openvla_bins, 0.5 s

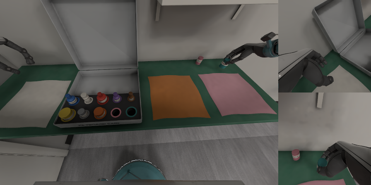R 484 -176 503, -41 34 84, 46 -72 52, 26, tips 14 24 124, 21 65 125, 4 66 125. L -439 -102 348, 21 60 77, -15 80 -58, 43, tips 15 -18 124, 21 -76 126, 4 -76 126. Base. Camera 374, 0 -59 -81

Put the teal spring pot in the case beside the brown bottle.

84 170 86 128 108 101 31 129 130 128 128 127 128 128 128 128 128 128 128 128 128 128 115 128 128 128 128 128 128 128 128 128 128 128 128
